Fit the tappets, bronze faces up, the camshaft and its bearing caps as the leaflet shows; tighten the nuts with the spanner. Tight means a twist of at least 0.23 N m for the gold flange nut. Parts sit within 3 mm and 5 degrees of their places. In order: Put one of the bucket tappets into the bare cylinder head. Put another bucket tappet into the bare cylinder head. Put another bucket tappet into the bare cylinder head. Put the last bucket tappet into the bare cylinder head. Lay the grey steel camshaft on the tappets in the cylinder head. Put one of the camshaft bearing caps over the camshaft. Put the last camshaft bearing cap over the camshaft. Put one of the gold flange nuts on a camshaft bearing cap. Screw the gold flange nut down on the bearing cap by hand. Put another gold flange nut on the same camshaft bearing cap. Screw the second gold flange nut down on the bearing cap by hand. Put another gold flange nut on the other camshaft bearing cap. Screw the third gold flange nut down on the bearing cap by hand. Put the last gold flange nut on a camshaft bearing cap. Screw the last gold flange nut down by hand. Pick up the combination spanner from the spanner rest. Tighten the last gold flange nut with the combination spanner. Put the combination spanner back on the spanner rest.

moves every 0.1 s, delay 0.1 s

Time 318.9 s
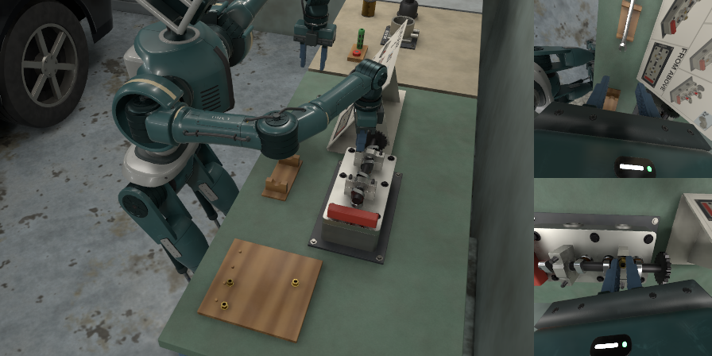C541 R561705524500600500529501596012e506658475 L532683591500600500595500468047e513637664

R500500500500562500500
R500500500500562500500
R500500500500562500500
R500500499500562500500
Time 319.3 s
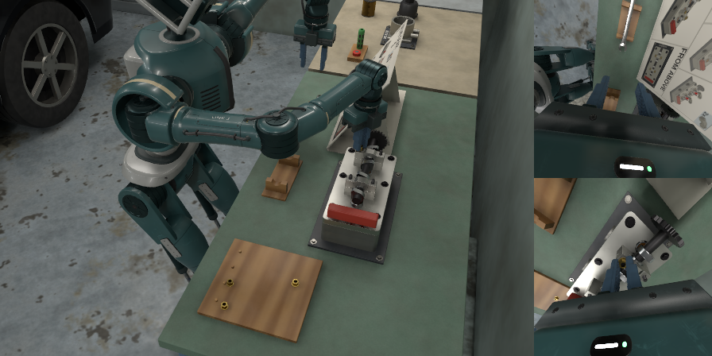C541 R561705525500600500592500538012e506657474 L532683591500600500595500468047e513637664

R500500499499562500500
R500500499499562500500
R499500499500562500500
R499500499500562500500
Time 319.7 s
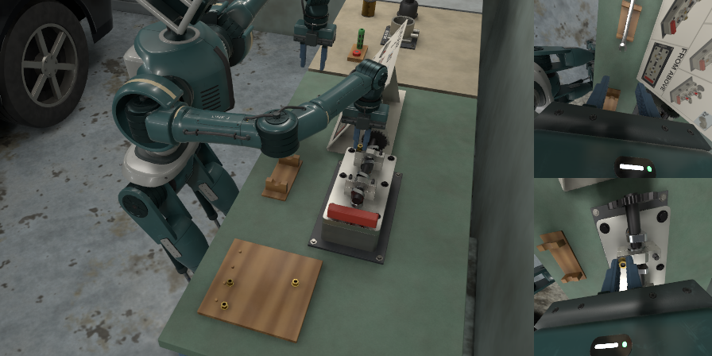C541 R562705525500600500588500452012e506657474 L532683591500600500595500468047e513637664

R499500499499562500500
R499501499499562500500
R499501500500562500500
R499501500500562500500
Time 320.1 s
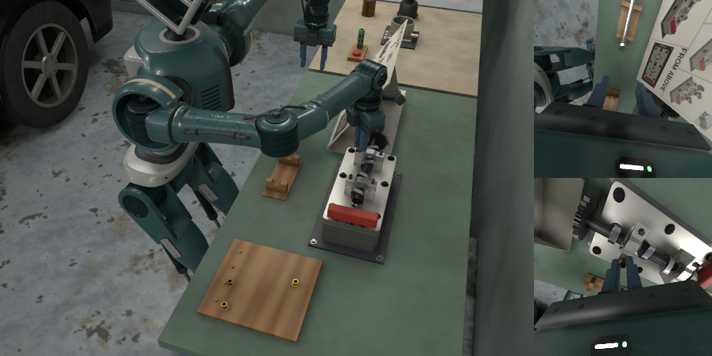C541 R562705524501600500506500400012e506656474 L532683591500600500595500468047e513637664

R499500500500562501500
R499500500500562501500
R499500500500562500500
R499500500499562500500
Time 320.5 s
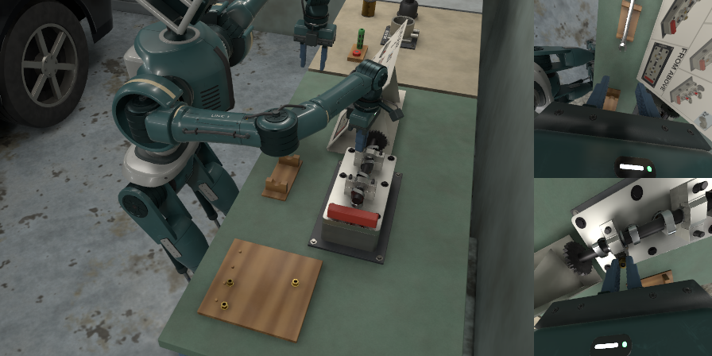C541 R562705524500600500434500425012e505656474 L532683591500600500595500468047e513637664

R499501500500562500500
R499501500500561500500
R499501501500555501500
R499501501500546501510
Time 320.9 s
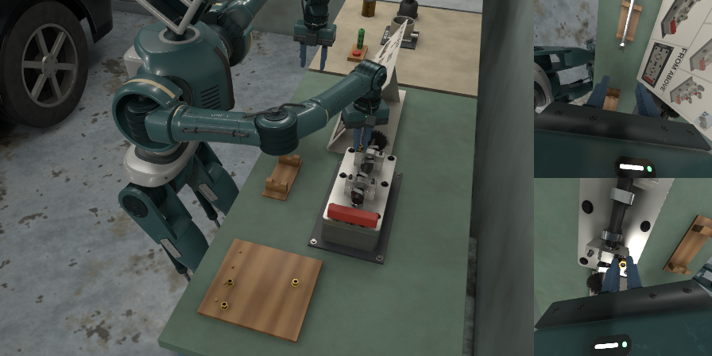C541 R561705524500600499400500500012e505655474 L532683591500600500595500468047e513637664

R499500501500527500507
R500500500500511500500
R501500499
hold
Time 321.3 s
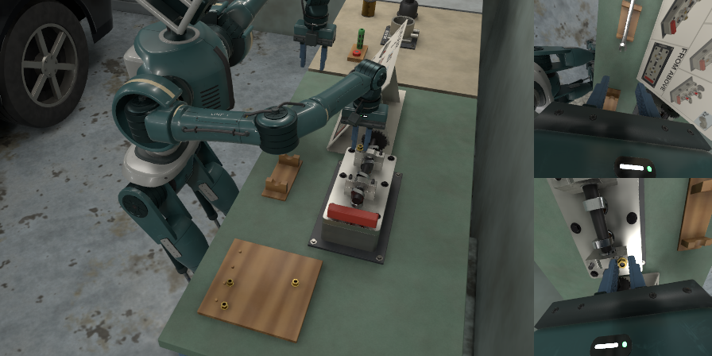C541 R561705524500600499403500525019e505655474 L532683591500600500595500468047e513637664

hold
hold
R500499500500475500500
R500500500500450500500
R500500500500438500500
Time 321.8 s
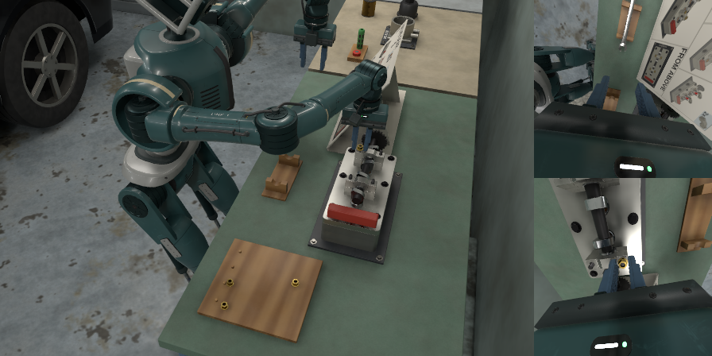C541 R561705524500600499400500502019e505655474 L532683591500600500595500468047e513637664

R500500500500438500500
R500500500500438500500
R500500500500438500500
R500500500500438501500
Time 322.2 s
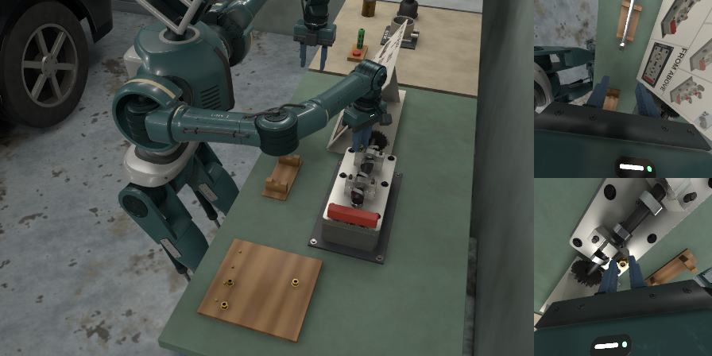C541 R561705524500600500445500417019e506656474 L532683591500600500595500468047e513637664

R500500500500438500500
R500500500500438500500
R500500500500438500500
R500500500500437500500
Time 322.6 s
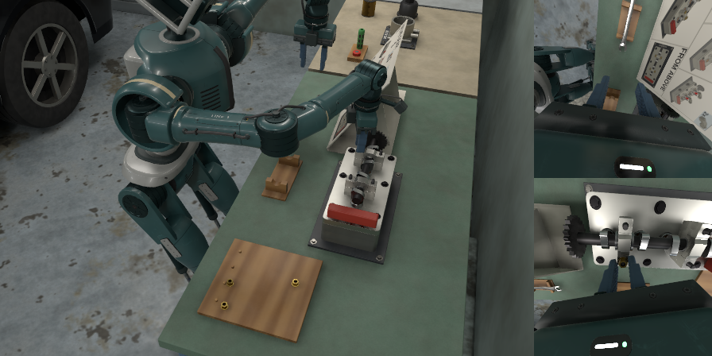C541 R561705524500600499519499402019e506657474 L532683591500600500595500468047e513637664

R500500500500437500500
R500500500500438500500
R500500500500439500500
R500500500500438501500
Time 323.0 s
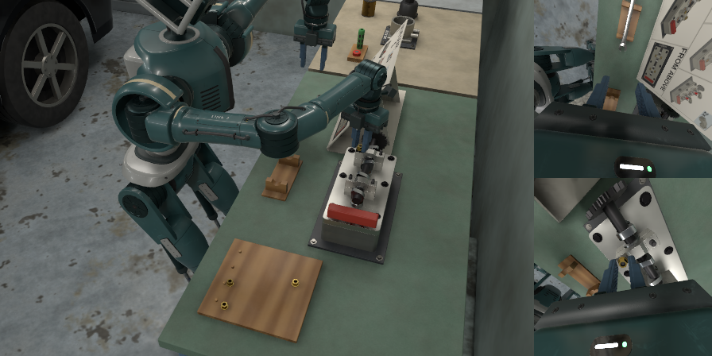C541 R561705524500600499588499453019e506657474 L532683591500600500595500468047e513637664

R500500500500438501500
R500500500500437500500
R500500500500438500500
R500500500500438500500
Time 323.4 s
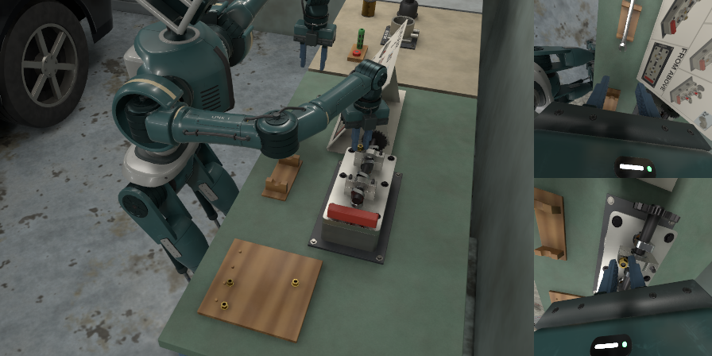C541 R561705524500600499587500550019e506658474 L532683591500600500595500468047e513637664

R500500500500438501500
R500500500500438501500
R500500500500439500500
R500500500500445500500
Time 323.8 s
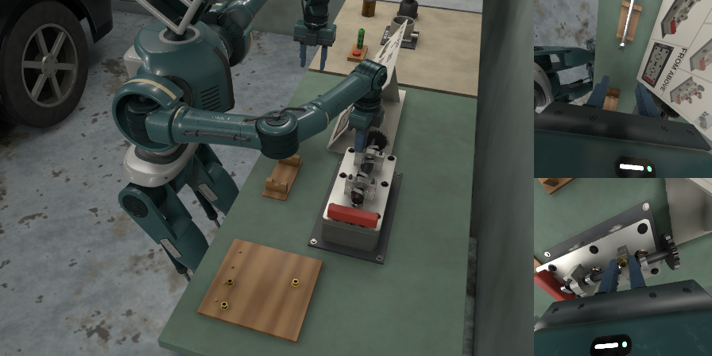C541 R561705524500600499527501596019e506658474 L532683591500600500595500468047e513637664

R500500500500454500481
R500500500500473500500
R500500500500490500500
R500500500
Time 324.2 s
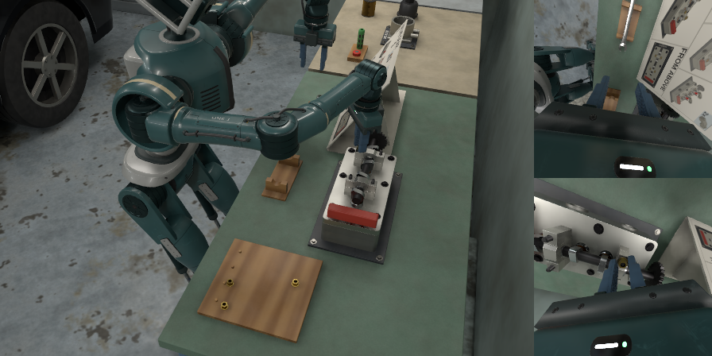C541 R561705524500600499473501596019e506658474 L532683591500600500595500468047e513637664

hold
hold
hold
hold
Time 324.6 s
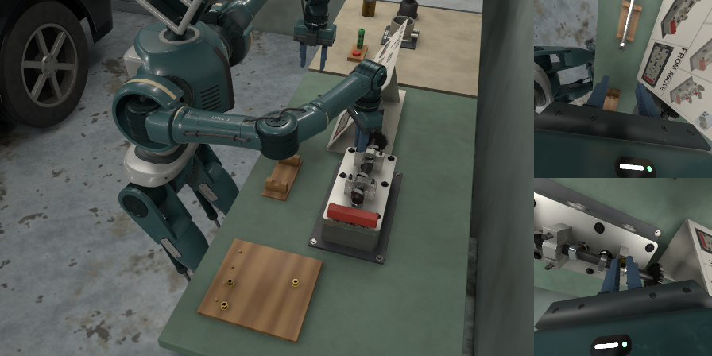C541 R561705524500600499473501596013e506658474 L532683591500600500595500468047e513637664

R500500500500504500500
R500500500500524500500
R500500500500547500500
R500500500500559500500
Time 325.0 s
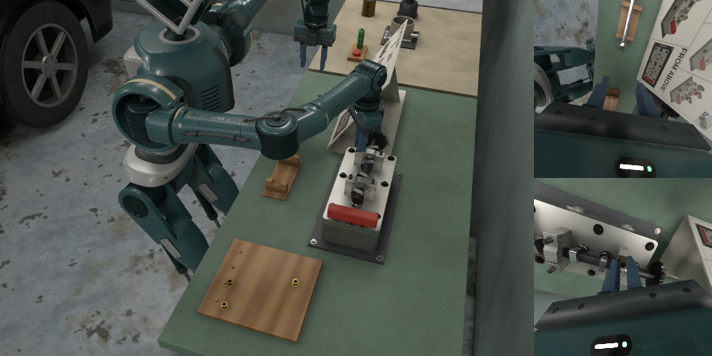C541 R561705524500600499495501600012e506658475 L532683591500600500595500468047e513637664

R500500500500562500500
R500500500500562500500
R500500500500563500500
R500500500500563500500
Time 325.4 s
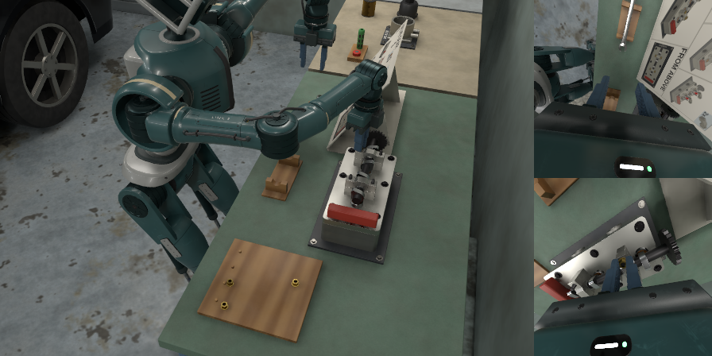C541 R561705525500600500582501558012e506658475 L532683591500600500595500468047e513637664

R500500500500562500500
R500500499500561500500
R499500499499562500500
R499500499499562500500
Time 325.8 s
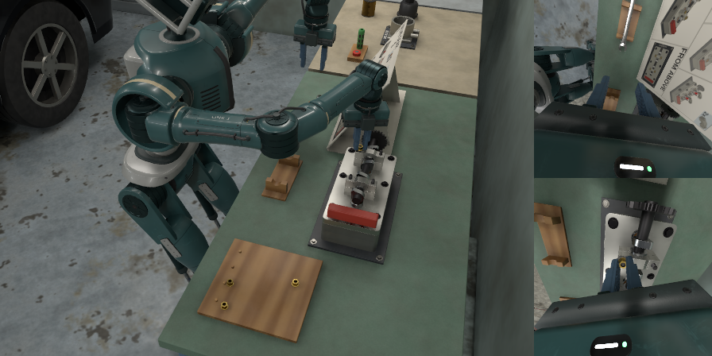C541 R561705525500600500599500484012e506657474 L532683591500600500595500468047e513637664

R499500500500562500500
R499500500500562500500
R499500500499562500500
R499500500499562500500
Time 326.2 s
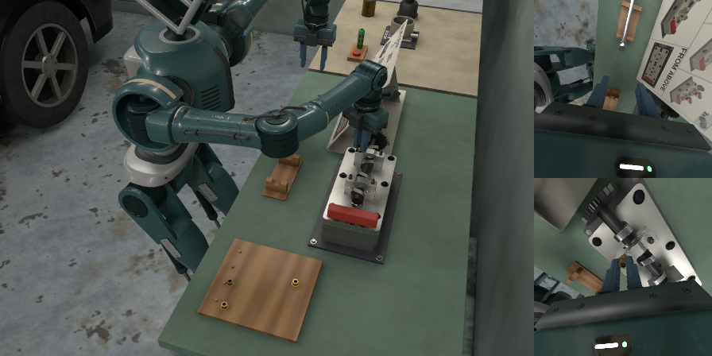C541 R562705524500600500549500413012e506657474 L532683591500600500595500468047e513637664

R499500500500562500500
R499500500500562500500
R499500500500563500500
R499500500500562500500
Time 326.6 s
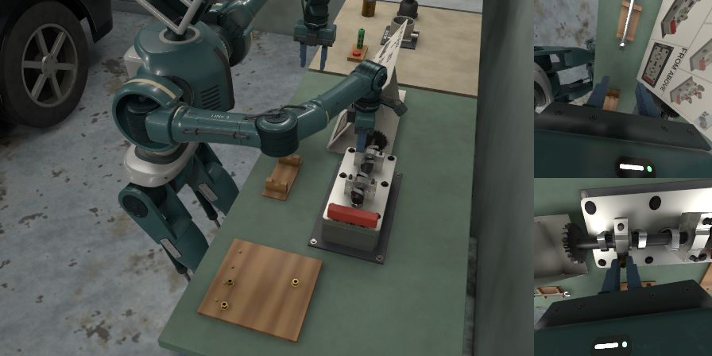C541 R562705524500600500463500407012e506656474 L532683591500600500595500468047e513637664

R499500500500562500500
R499500500500562500500
R499500500500561500500
R499500500500556500500
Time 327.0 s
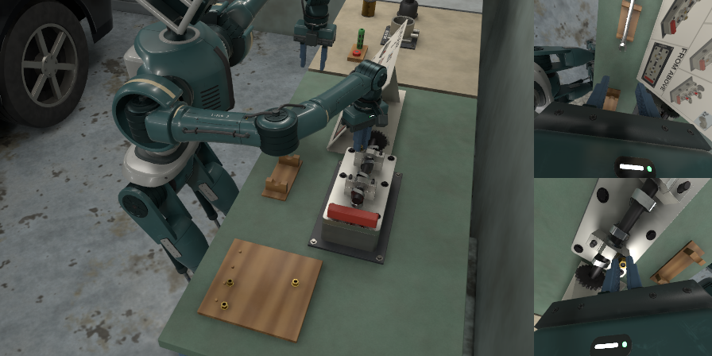C541 R561705524500600499402500481012e505655474 L532683591500600500595500468047e513637664

R499500500500546500510
R499500500500527500507
R500500500500511500500
hold
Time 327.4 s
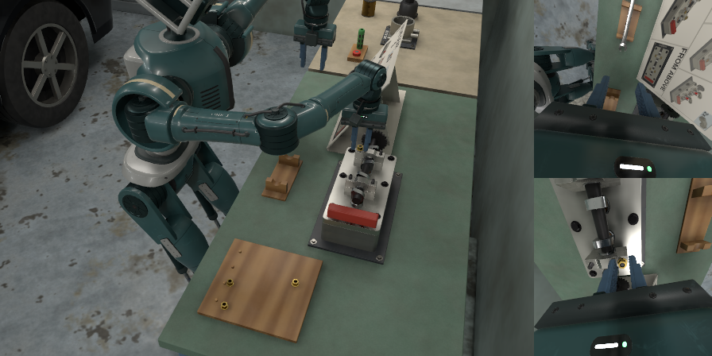C541 R561705524500600499403500524019e505655474 L532683591500600500595500468047e513637664

R501500500500496500500
R500500500500475500500
R500500500500452500500
R500500500500440500500
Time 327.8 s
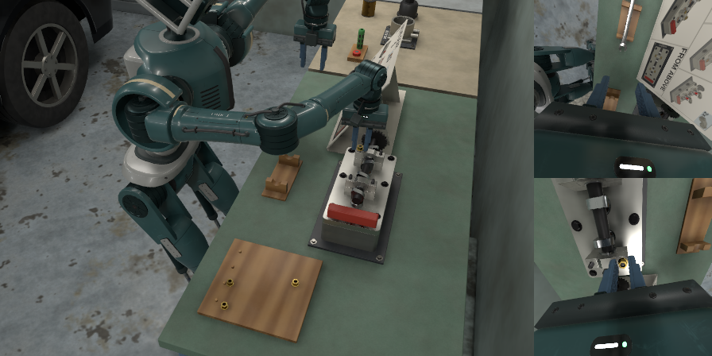C541 R561705524500600499400500491019e505655474 L532683591500600500595500468047e513637664

R500500500500438501500
R500500500500438501500
R500500501500438500500
R500500500500438500500
